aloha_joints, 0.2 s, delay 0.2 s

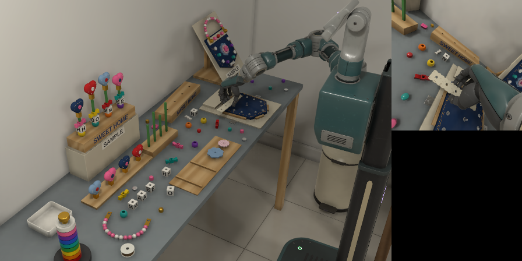R joints 80 60 -89 118 48 -71 70, 536 -180 70, 0 0 -100, 100 -7 0, 26, tips 15 25 124, 21 66 125, 4 65 125, -13 63 122, -28 62 109. Torso joints 622. Base. Camera -147 1459 1155, 37 -73 -57, -89 -46 0
[1.401, 1.039, -1.546, 2.065, 0.834, -1.240, 1.224, 0.27, 0.015, 0.025, 0.124, 0.021, 0.066, 0.125, 0.004, 0.065, 0.125, -0.013, 0.063, 0.122, -0.028, 0.062, 0.109, 0.622, 0.000, 0.000, 0.000]

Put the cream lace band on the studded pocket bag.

[1.378, 1.176, -1.524, 1.978, 0.902, -1.099, 1.036, 0.12, 0.014, 0.030, 0.123, 0.021, 0.063, 0.125, 0.004, 0.064, 0.125, -0.012, 0.062, 0.122, -0.028, 0.062, 0.109, 0.622, 0.000, 0.000, 0.000]
